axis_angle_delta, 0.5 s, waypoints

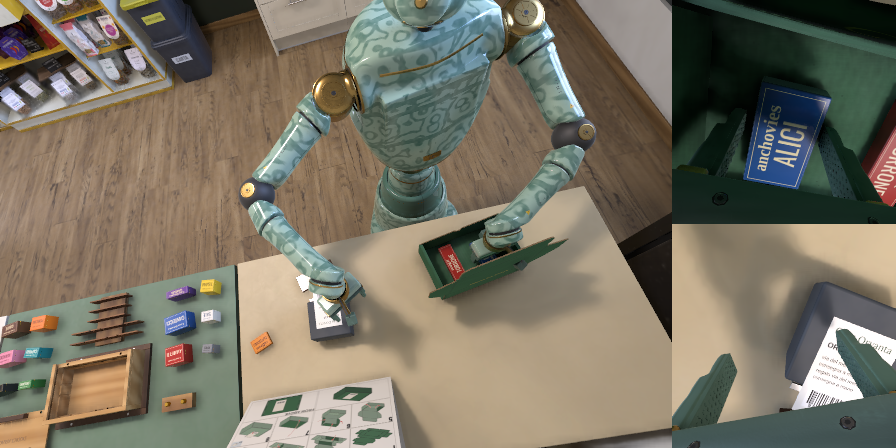R 485 -402 119, 14 6 -99, 39 -92 0, 88. L 466 35 17, -1 1 -100, 2 -100 -1, 65. Base. Camera 687 -324 1061, -43 -3 -90, 31 93 -19

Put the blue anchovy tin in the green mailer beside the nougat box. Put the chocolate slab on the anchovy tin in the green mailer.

right position: 0.1 -1.2 0.0; rotation: -0.15 -0.47 0.87 2.0
left position: -0.4 0.0 5.5; rotation: -0.55 -0.82 -0.15 0.1
base: 0.0 0.0 0.0
